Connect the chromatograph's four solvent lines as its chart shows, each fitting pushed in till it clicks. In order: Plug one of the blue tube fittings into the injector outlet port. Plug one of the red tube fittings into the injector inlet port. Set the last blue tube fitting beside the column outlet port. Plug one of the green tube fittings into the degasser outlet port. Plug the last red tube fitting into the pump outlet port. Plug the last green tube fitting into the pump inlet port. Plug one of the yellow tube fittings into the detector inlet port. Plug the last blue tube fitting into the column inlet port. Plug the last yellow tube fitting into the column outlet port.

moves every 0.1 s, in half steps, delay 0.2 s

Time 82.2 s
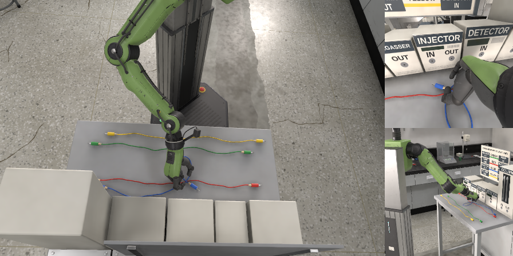C562 R521747328549583474454500411014t518527606i518568608m507543574r490541566e462682415

R522522489500498500500
R513520494
R506516498500498500500
hold
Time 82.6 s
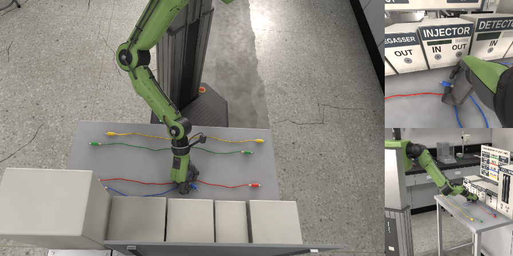C562 R525751326549583475455500411014t518527606i518568608m507543574r490541566e468687416

R500502500
hold
hold
Rt500503500i500497500
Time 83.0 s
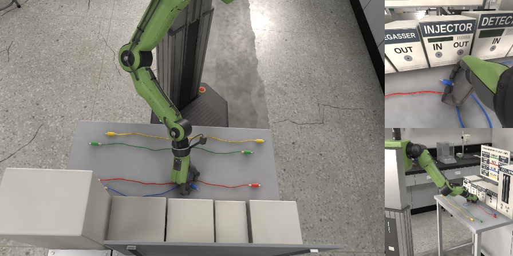C562 R526753326550583475455500410014t518527606i518568608m507543574r490541566e470689416

R500500500t500505500i500495500
Ri500495500
Ri500495500
Ri501495500
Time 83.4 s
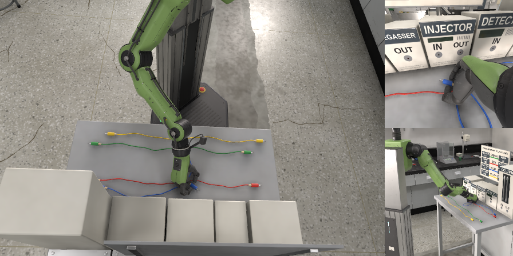C562 R526753326550583475455500411008t518531606i518564608m507543574r490541566e470689416

Rt500501500i501495500
Rt500502500i501495500
Rt500503500i500495500
Rt500504500i500495500
